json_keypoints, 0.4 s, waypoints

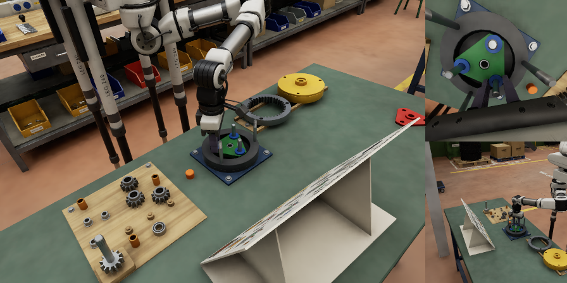R 611 -41 49, -1 0 -100, 64 -77 0, 29. Base. Camera 1132 -438 591, -62 46 -63, 64 76 -8
{"arm": {"points": [611.6, -41.2, 168.7, 595.2, -22.7, 48.8, 626.4, -59.9, 48.7]}, "base": [0.0, 0.0, 0.000]}

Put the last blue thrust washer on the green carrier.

{"arm": {"points": [609.6, -41.7, 168.7, 590.2, -17.1, 48.6, 631.4, -65.6, 48.9]}, "base": [-0.1, 0.1, 0.000]}
